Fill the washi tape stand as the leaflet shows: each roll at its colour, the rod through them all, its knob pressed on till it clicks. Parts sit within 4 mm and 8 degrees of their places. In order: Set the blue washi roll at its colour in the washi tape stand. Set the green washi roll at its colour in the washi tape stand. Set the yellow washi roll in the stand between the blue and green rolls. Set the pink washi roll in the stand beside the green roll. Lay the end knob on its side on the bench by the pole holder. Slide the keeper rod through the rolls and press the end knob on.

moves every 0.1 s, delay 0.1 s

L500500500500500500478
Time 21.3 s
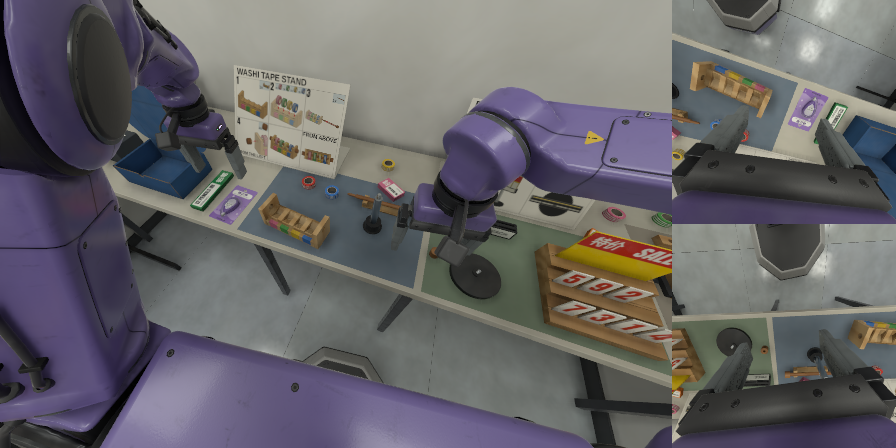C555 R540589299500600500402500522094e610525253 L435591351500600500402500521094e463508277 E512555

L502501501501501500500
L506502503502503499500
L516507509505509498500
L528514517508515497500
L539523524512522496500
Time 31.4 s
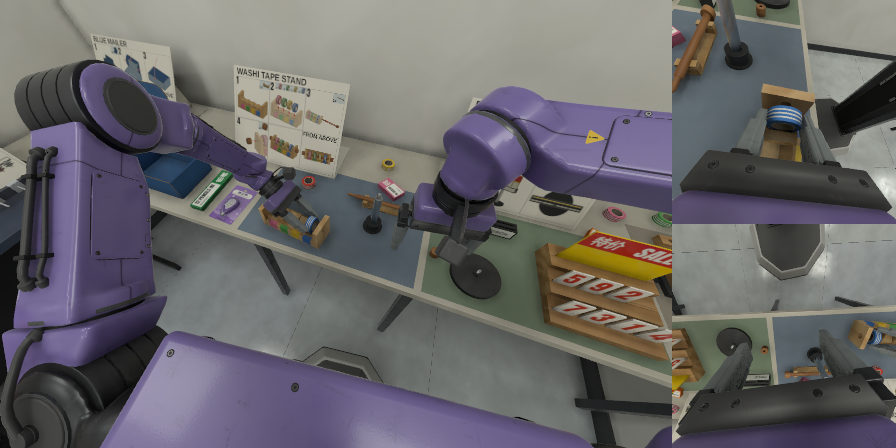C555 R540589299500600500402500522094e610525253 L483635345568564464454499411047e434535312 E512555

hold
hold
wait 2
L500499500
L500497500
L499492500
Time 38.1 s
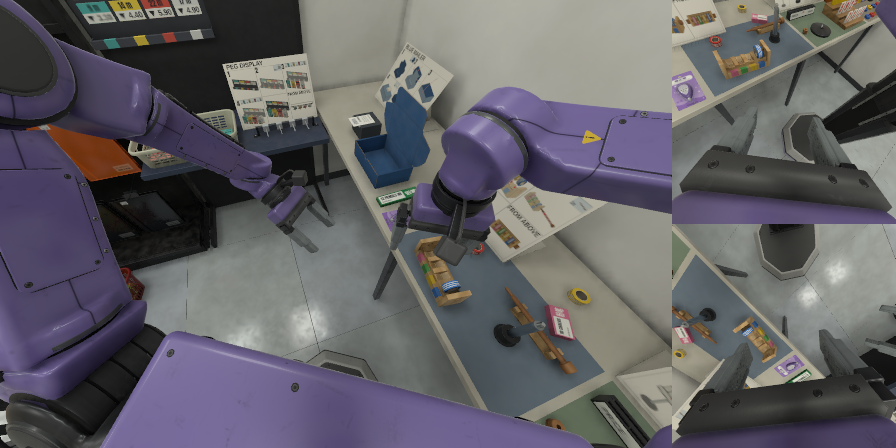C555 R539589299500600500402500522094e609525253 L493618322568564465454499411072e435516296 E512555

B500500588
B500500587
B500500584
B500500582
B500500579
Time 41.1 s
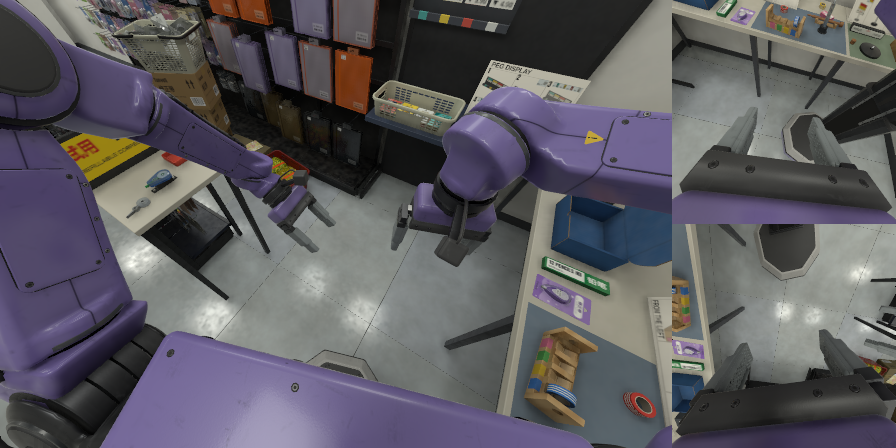C555 R540589299500600500402500522094e609525253 L494618323568564464453499412072e435516296 E512555

B440500499
B447500499
R501501503 B456500499
B466500499
B478500500
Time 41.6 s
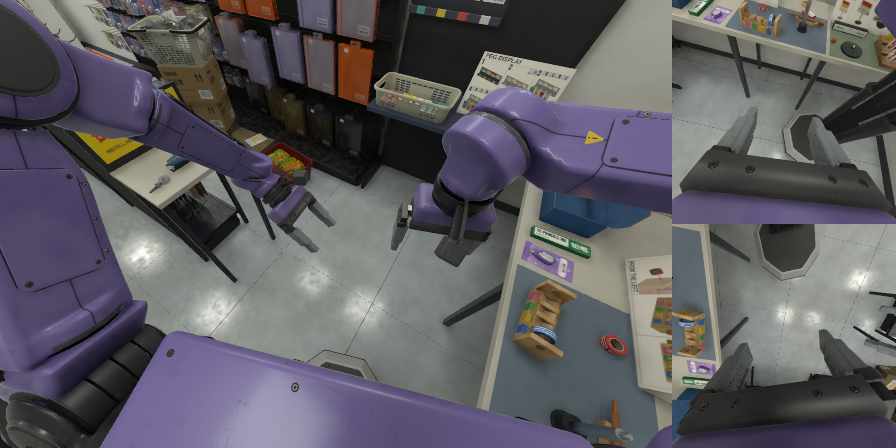C554 R540589299500600501402500522094e610525254 L494618323568564464453500411072e436516297 E512555

B490500500
B498500496
B501500487
B501500476
B500500466
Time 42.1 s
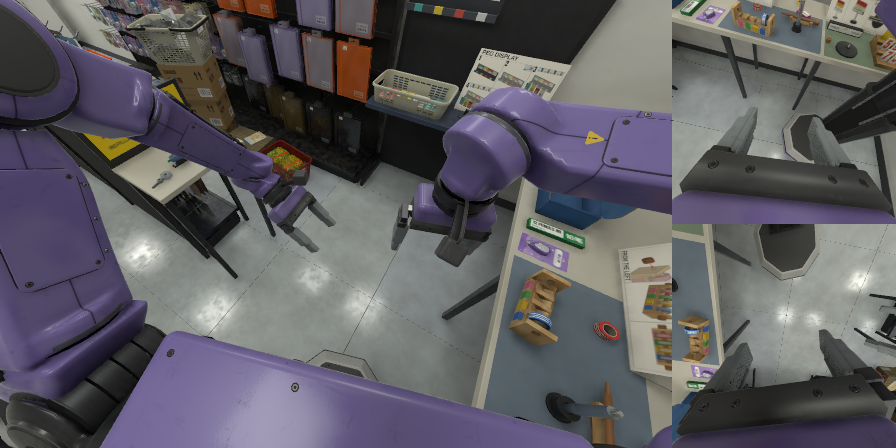C555 R540589299500600500402500522094e610525253 L494618323568564464454500411072e436516296 E512555

B500500457
L501499498 B500500448
R501500500 L501500500 B500500440
L501501501 B500500433
R501500500 B500500427
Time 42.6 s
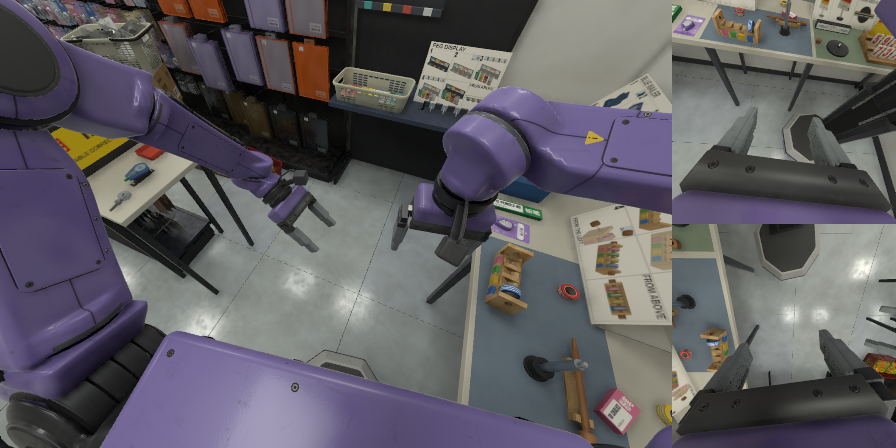C555 R540589299500600500402500522094e610525251 L494618323568564464453500411072e437516298 E512555

B500500422
L501499498 B500500419
L501499499 B500500417
B500500416
R500500500 B500500416
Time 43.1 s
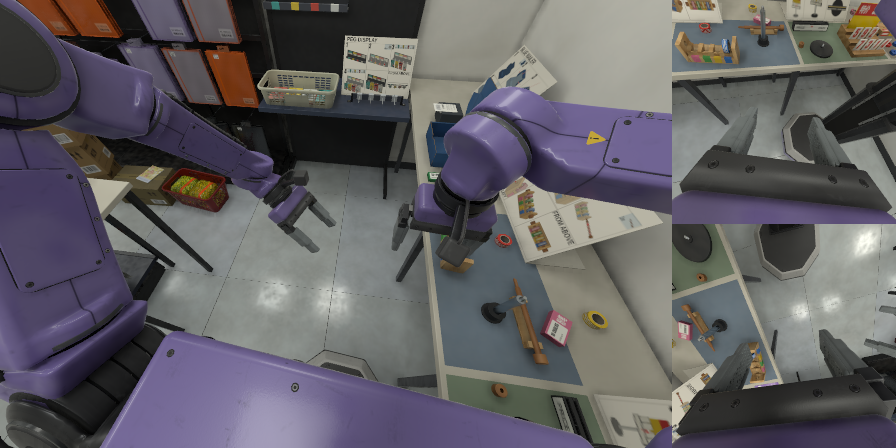C555 R540589299500600500402500522094e610525253 L494618323568564464453500412072e435516296 E512555

B500500418
B500500421
L500500499 B500500425
B500500431
B500500438
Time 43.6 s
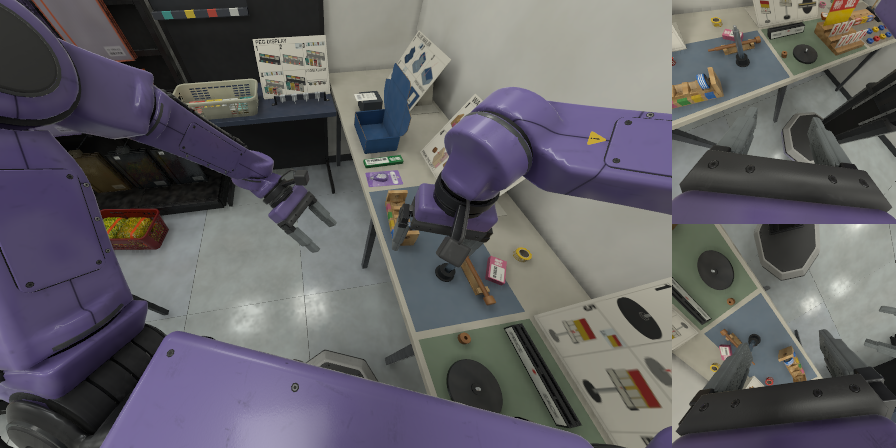C555 R540589299500600500402500522094e610525253 L494618323568564464453499412072e435516296 E512555

B500500446
B500500454
R499500500 L499500500 B500500464
B500500473
L498500500 B500500484
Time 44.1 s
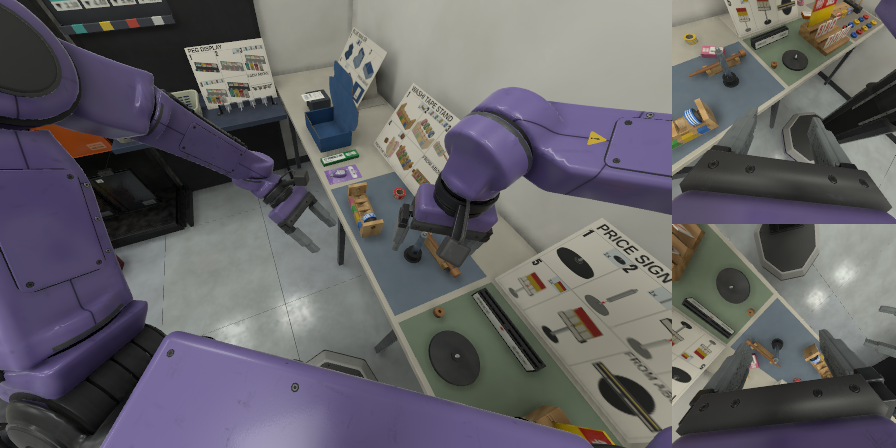C555 R540589299500600500402500522094e610525253 L494618323568564464453499412072e435516296 E512555

R498500501
hold
hold
hold
hold
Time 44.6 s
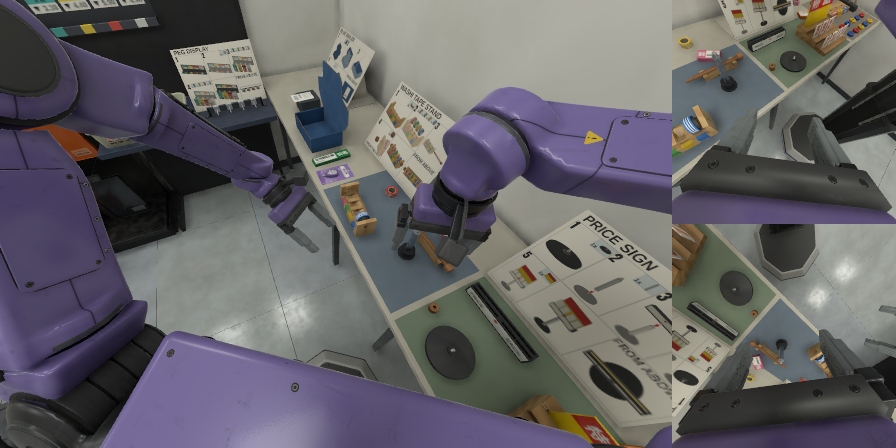C555 R540589299500600500402500522094e610525253 L494618323568564464453500412072e436516296 E512555

hold
E490498
E467491
E433482
E399474
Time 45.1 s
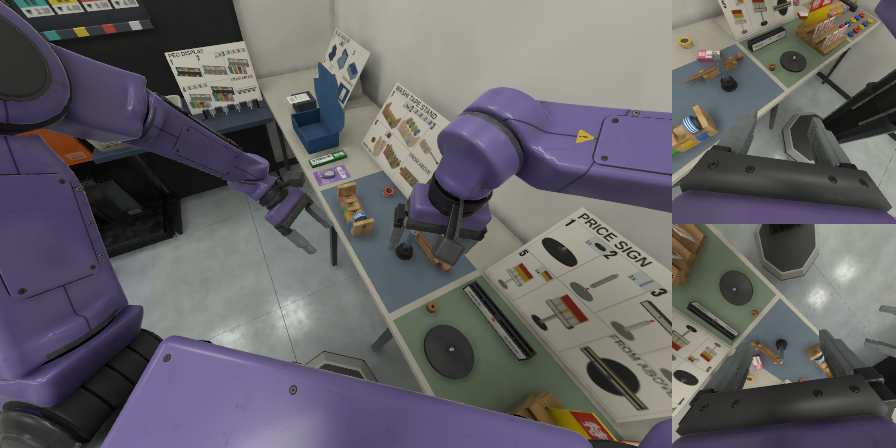C554 R537589301500600500402500518094e609526257 L491618322569564467457500410072e433516293 E510555

E375468
E366466
E374467
E398473
E433482
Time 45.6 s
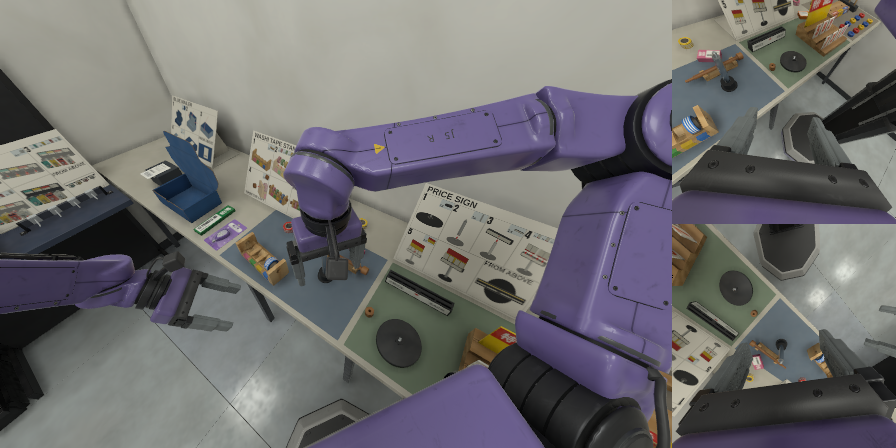C545 R492592307500600500409500459094e575529312 L441621298576564511515500401072e410519242 E476546

hold
hold
hold
hold
hold
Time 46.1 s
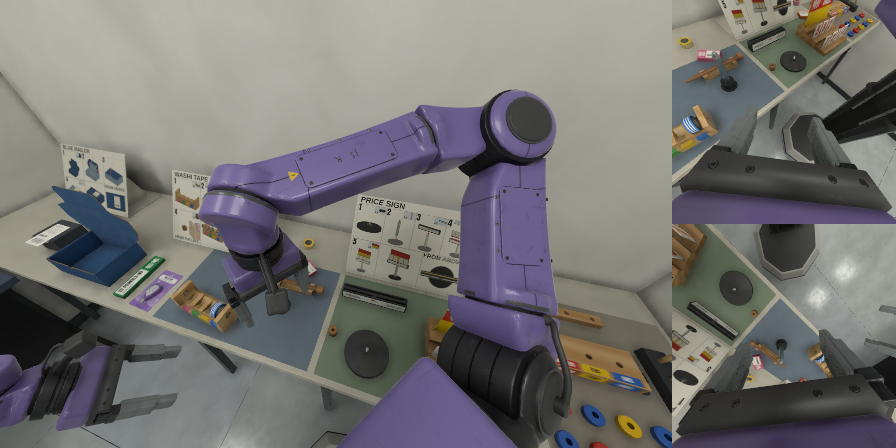C542 R474594302500600500421500439094e555530326 L427622282571564529538500407072e410520220 E463542

hold
R505499502500501500478
R512498505501503501500
R528495513502506502500
R544492521504510502500
R559489529505513503500
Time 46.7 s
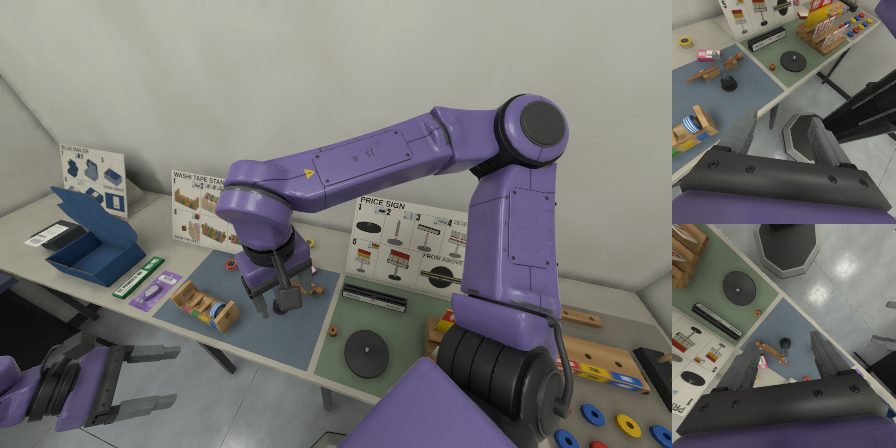C542 R480593305498600501418499443072e560531326 L427622282571564529538500407072e410520220 E462542

R569489532506515503500e574548496
R573490535507515503500e573565495
R573492536507516502500e564578494
R573493538507516501500e554580486
R570495536507516501500
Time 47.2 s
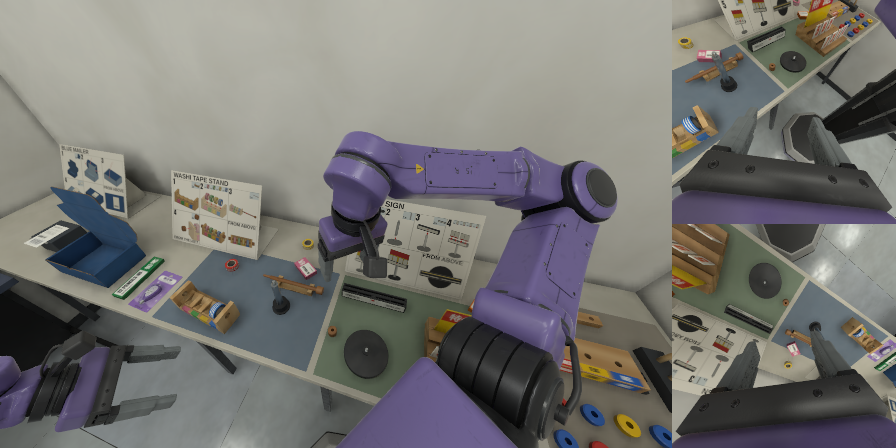C542 R508589319494599511408498461072e590552324 L427622282571564529538500407072e409520220 E462542

R554497527505513500500
R535498516503509500500
R521499510502506499500e509513490 Le500500501
R515499508502504499500e509505489
R515500508502504499500e513498484 Le500498502
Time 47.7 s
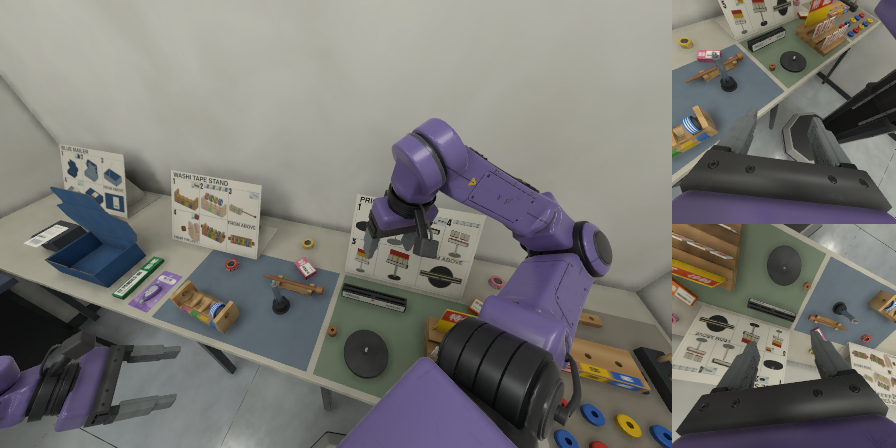C542 R527587328494598517403498475072e602576317 L427622282571564529538500407072e409520220 E462542

R517500509502504499500e514496481 Le501499502
R517500509502504499500e514495481 Le503500501
R516499509502504499500e512495481
R515499508502504500500e512496481 Le499501498
R523499512503505500500e517495468
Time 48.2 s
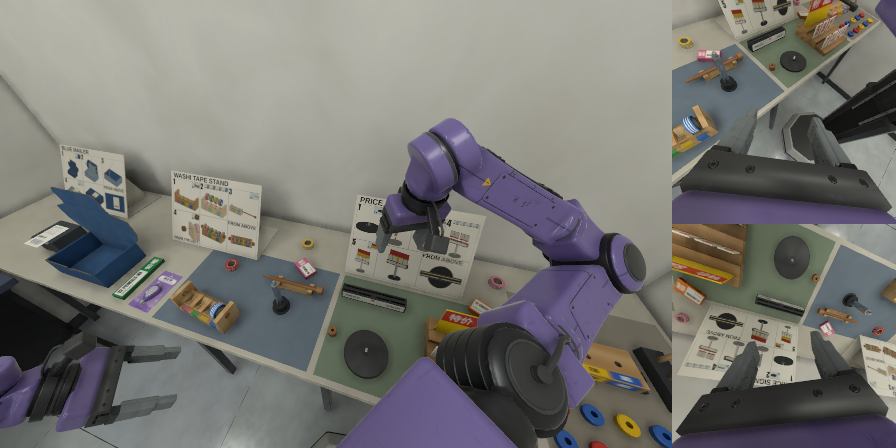C542 R534588332496598520402500481072e607576310 L427623282571564529538500407072e410520221 E462542

R542500522504509500500e525489445
R560500531506513500500e528482426
R572502537507516500500e523476418
R575502538508517500500e513476426
R575504538508517500500e505479438
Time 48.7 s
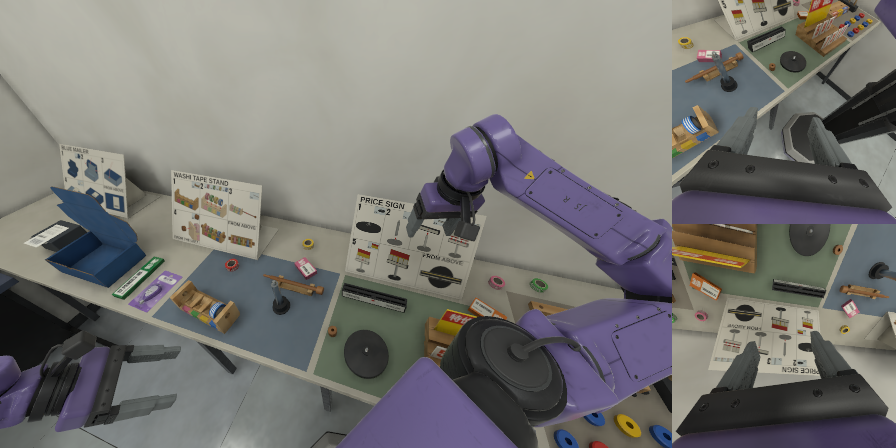C542 R555588344499596527400500496072e617570287 L427622282571564529538500407072e409520220 E462542

R574506539508517499500e501486455
R574509539508517499500e500494468
R575511538508517498500e500500481
R576514537508517498500e501506489
R576516536508517498500e500503496
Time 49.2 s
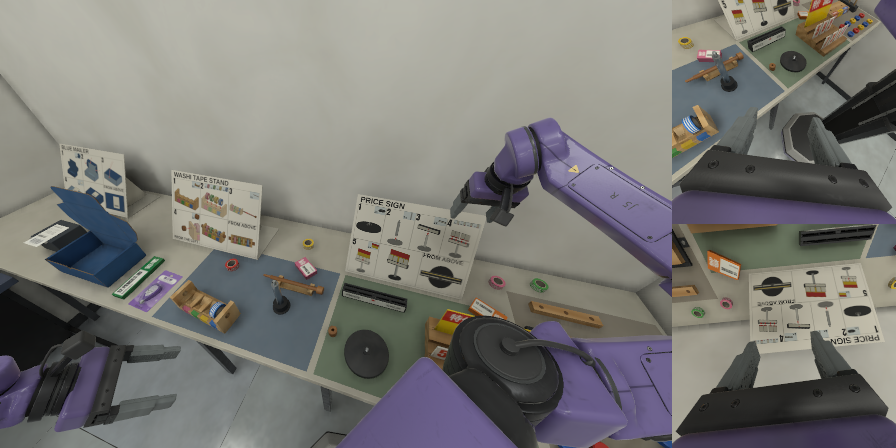C542 R586591360508593537402500521072e618564268 L427622282571564529538500407072e410520220 E462542

R575519535508517497500e501505499
R574521534508517497500e501505504
R574524532508517496500
R574527531507517496500
R573531528507517496500
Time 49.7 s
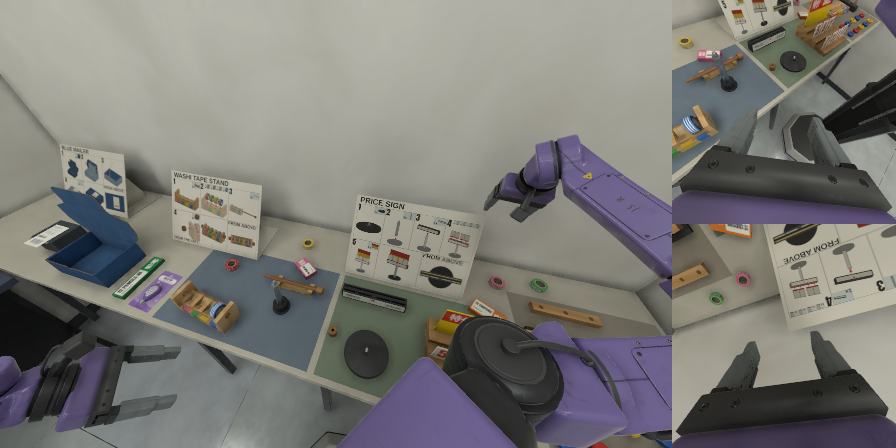C542 R618599374521588543410500544072e619566269 L427622282571564529538500407072e410520220 E462542

R572535526507516496500
R570539522507516495500
R569543518506517495500
R566548513506517494500
R562553508506517494500
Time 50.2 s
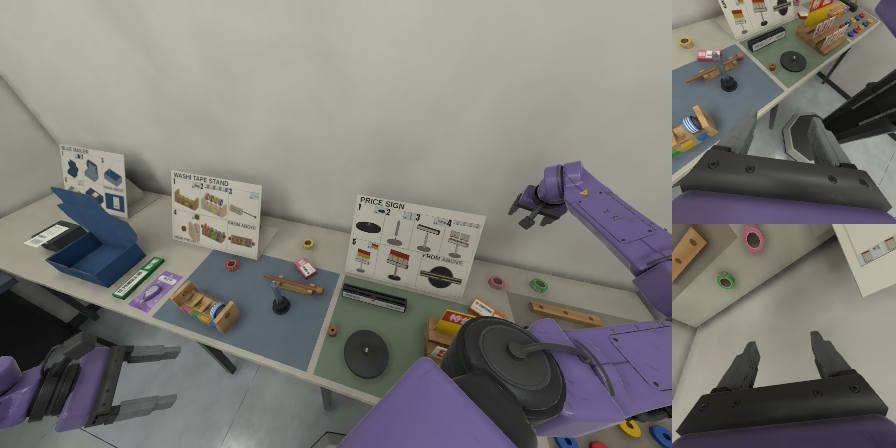C542 R649614384537582544424500564072e619572276 L427622282571564529538500407072e410520220 E462542

R557558501506516494500
R552562494505516494500
R545566487505516494500
R538568480504516494500
R530570474504516493500
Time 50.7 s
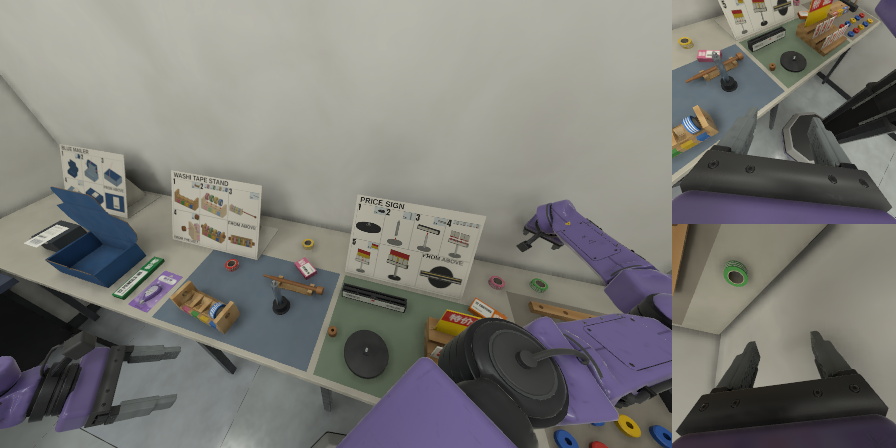C542 R672639383553575539441500581072e618581283 L427622282571564529538500407072e410520220 E462542

R523569469504516493500
R516566466504515494500e496526500
R509556468503513495500e496525499
R504541475502509496500
R501524485501505498500
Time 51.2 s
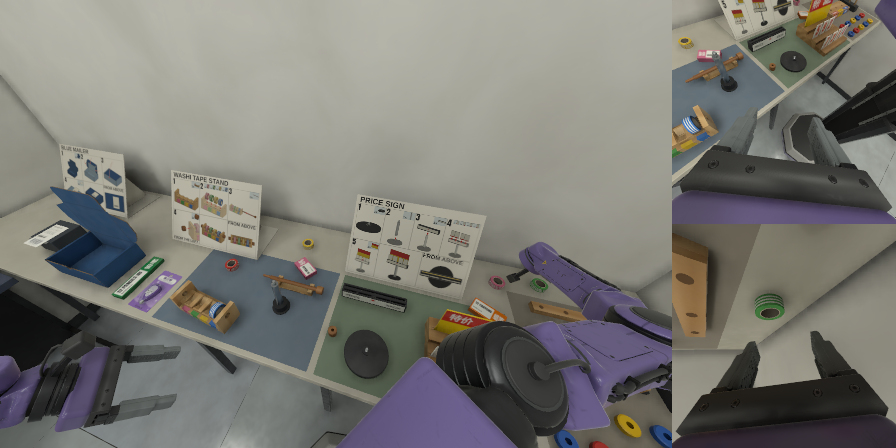C542 R681666369567568529461500592072e616591284 L427622282571564529538500407072e410520220 E462542

R500511493
R500504498500501500500
hold
hold
hold
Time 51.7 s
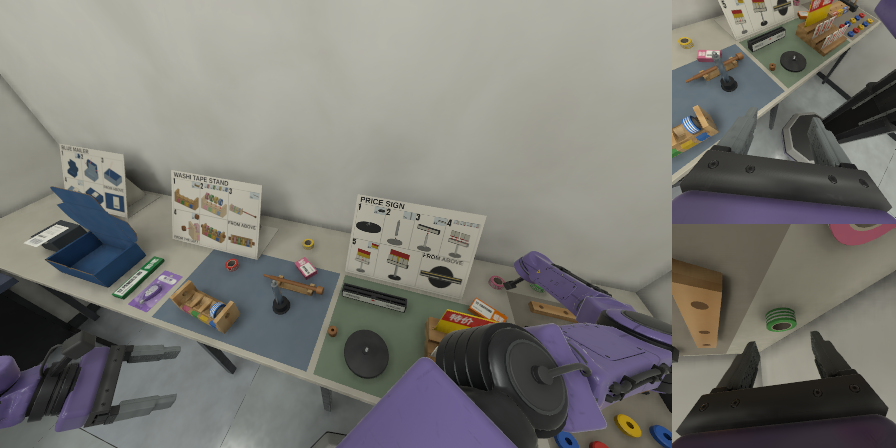C542 R682671367569567527464500593072e616593284 L427622282571564529538500407072e410520220 E462542

R501502500
R503505501
R507511502
R511517504
R512521503
R509520503
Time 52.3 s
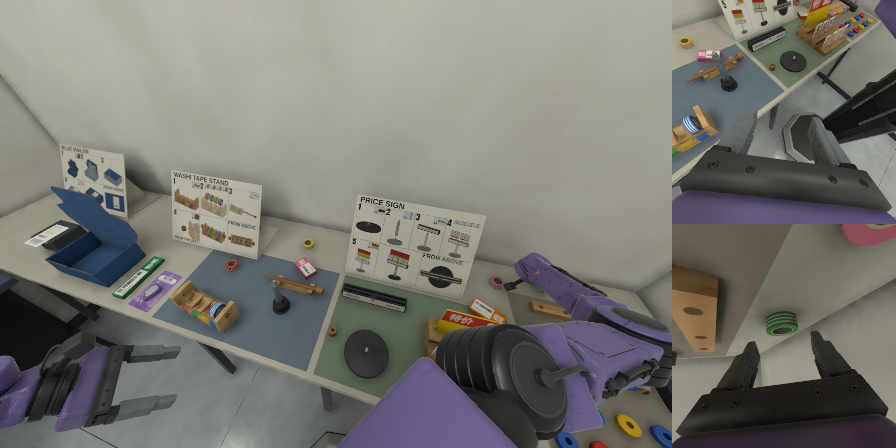C542 R683673367569567527464500593072e615596287 L427622282571564529538500407072e410520220 E462542

R505517501
R502512500
R500507500
hold
hold
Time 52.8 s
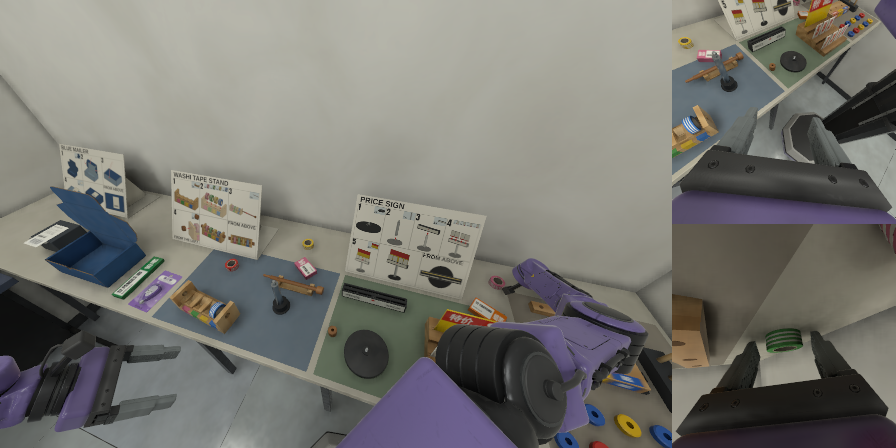C542 R686681368569567527464500593072e612601291 L427622282571564529538500407072e410520220 E462542

hold
R500500500500500500466
hold
hold
hold
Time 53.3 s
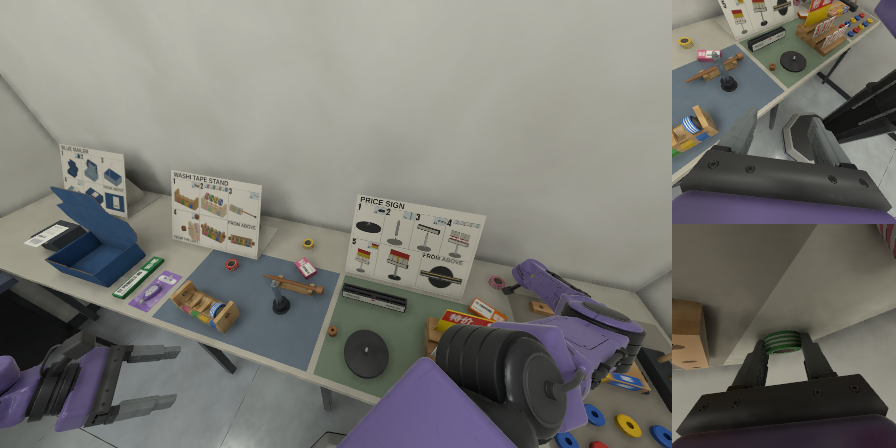C542 R686681368569567527464500593047e612601291 L427622282571564529538500407072e410520220 E462542

R500499499
R499496496499501501500
R497493494
R497493495
R498495497500501501500
hold
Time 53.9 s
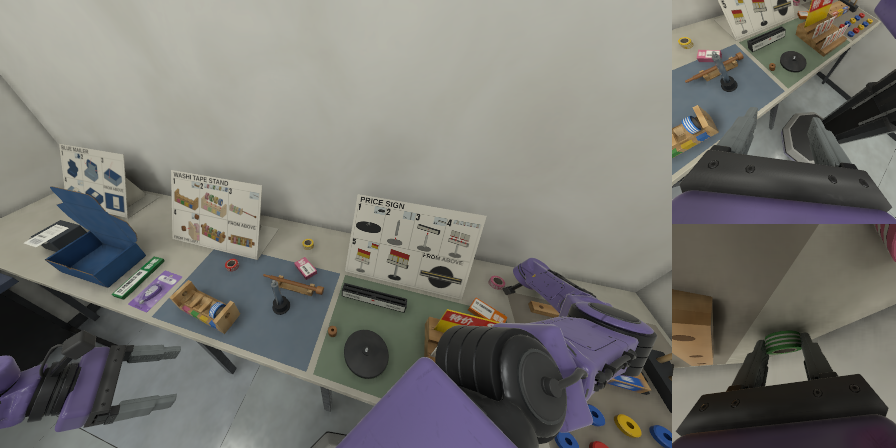C542 R686679367569568526464500593047e613599290 L427622282571564529538500407072e410520220 E462542

hold
hold
hold
R488487490499502503500e508487483
R475474480497503507500e514474468
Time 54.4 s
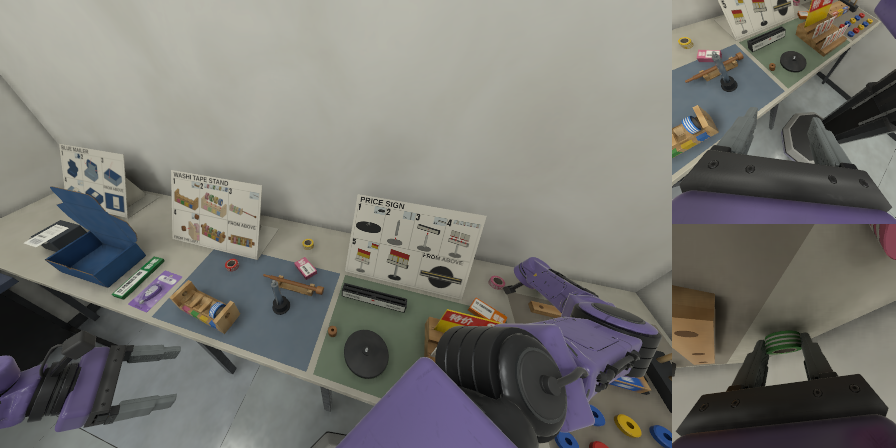C542 R685679367568568525465500594047e613598289 L427622282571564529538500407072e410520220 E462542

R457463475496505510500e516465458
R444461476496505511500
R432464480496506511500
R426469483496506511500
R423474486496507511500
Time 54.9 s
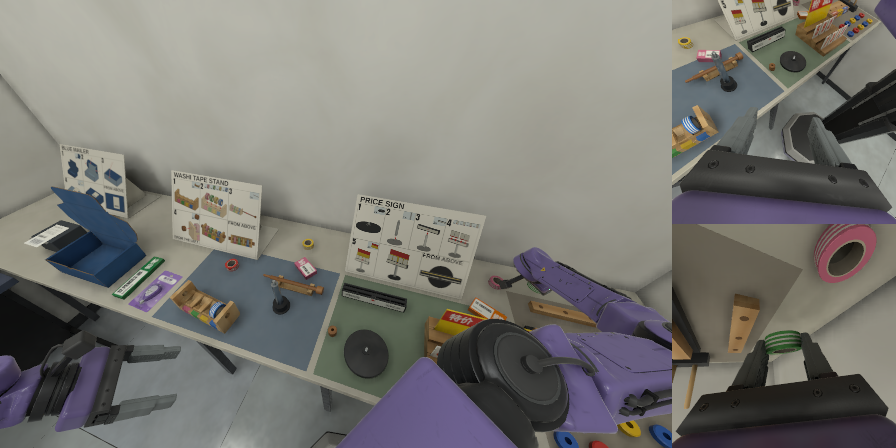C542 R668666358561577519471500596047e618586275 L427622282571564529538500407072e410520221 E462542

R422476487496507512500
R420477487496506512500e501485492
R419478488497506512500e501489496
R418479488497506512500e500494501
R419480489497507512500
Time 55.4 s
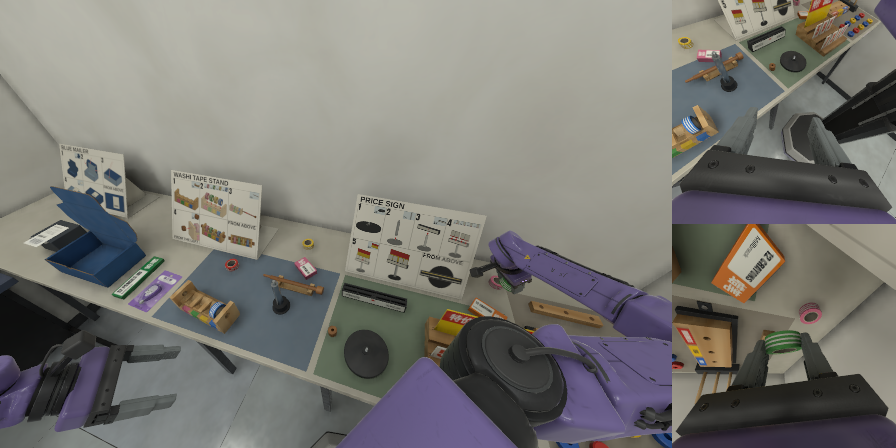C542 R634655353548587511479500598047e619577269 L427622282571564529538500407072e410520220 E462542

R418481490497506512500
R418482491498506512500
R417483491498506512500
R417483491498506513500
R416484492498506513500
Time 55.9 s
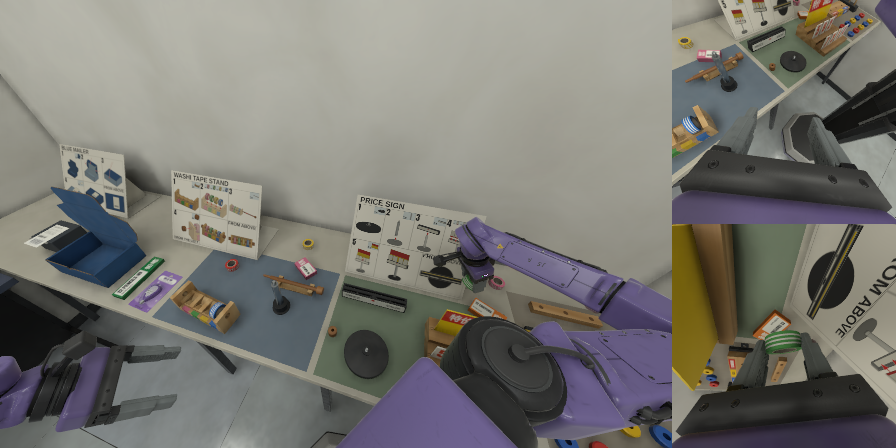C542 R600647349534594504488500599047e619577274 L427623282571564529538500407072e410520220 E462542

R416484493498506513500
R416485493499506513500
R416486493499506513500
R415487493500506512500
R415488493500506512500
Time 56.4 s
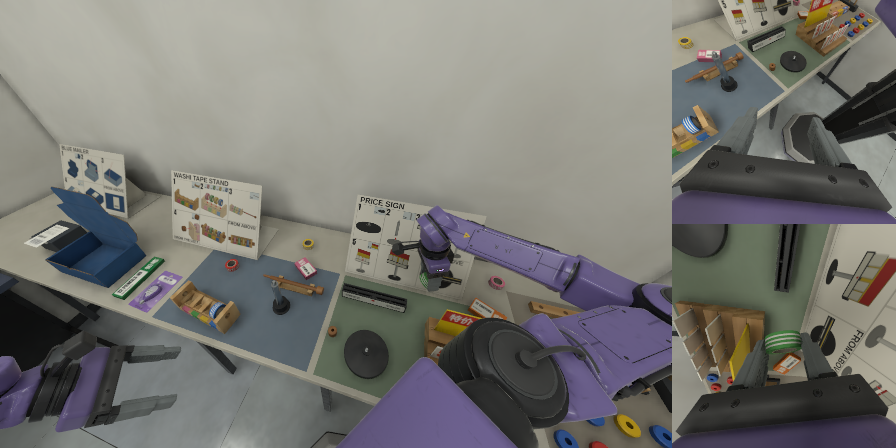C542 R565641346516599500497500600047e617581288 L427622282571564529538500407072e410520220 E462542

R415488494500506513500
R415489494500506513500
R415490495500506513500
R415491495501506513500
R415492496501506513500
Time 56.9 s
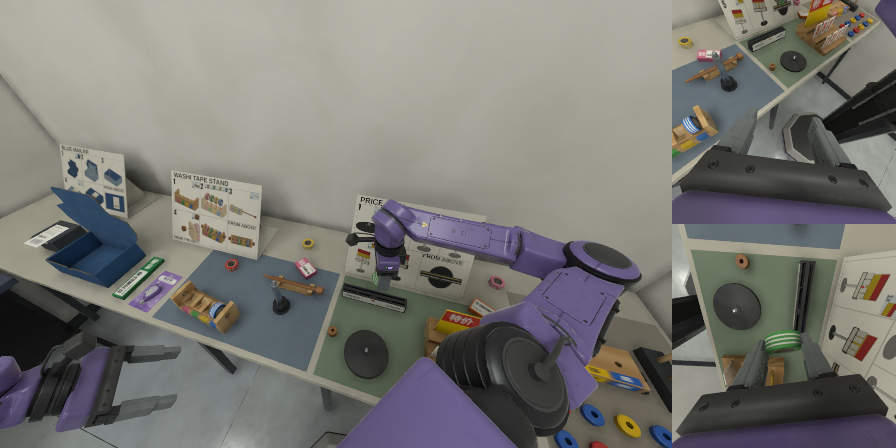C542 R529636343500600500506500600047e606580311 L427622282571564529538500407072e410520220 E462542

R415493495502506513500
R414495496502506514500e447480543
R414496496502506514500e444485538
R414498496502506514500
R414499497502506514500
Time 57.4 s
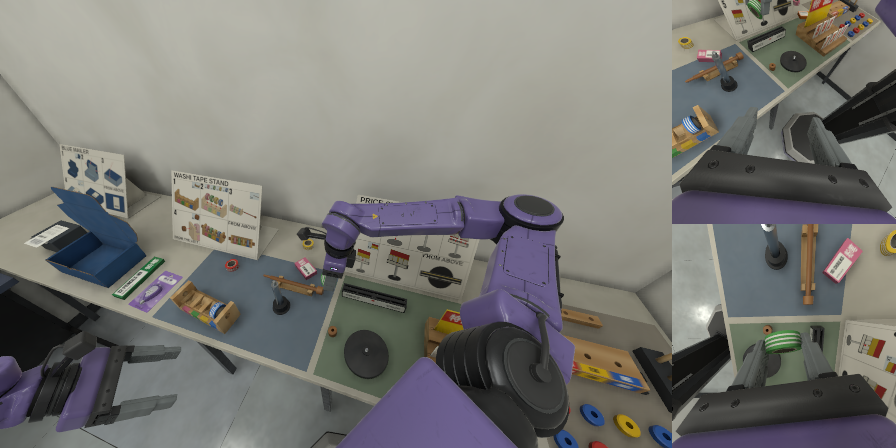C542 R493634341483598503514500599047e586571332 L427623282571564529538500407072e410520220 E462542

R414501497502506514500
R413502498502506513500
R414505499503506513500
R414507499503506513500
R416511500504506513500
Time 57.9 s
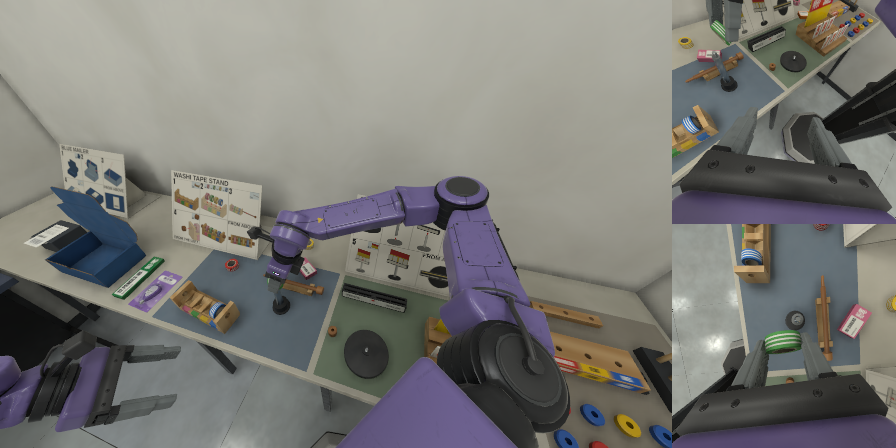C542 R457634341466594508523500597047e558569342 L427622282571564529538500407072e410520220 E462542

R416514501504506513500e435519499
R418519503504506513500e437524494 Le500501499
R419523504504506513500e438529489 Le499501499
R423529505505506513500
R427536506505506513500
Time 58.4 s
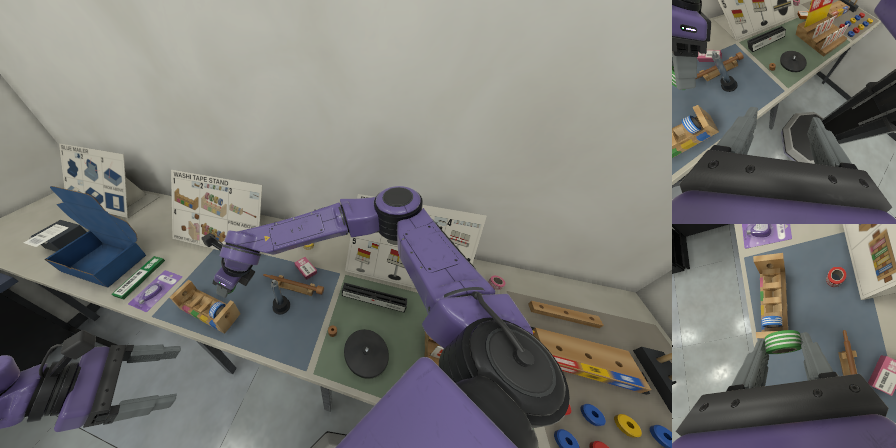C542 R422641341452586515531501595047e530576341 L427622282571564529538500407072e410520220 E462542

R435542507505506512500
R444544509505506511500
R459538508504505509500
R473528506503503507500
R486515504
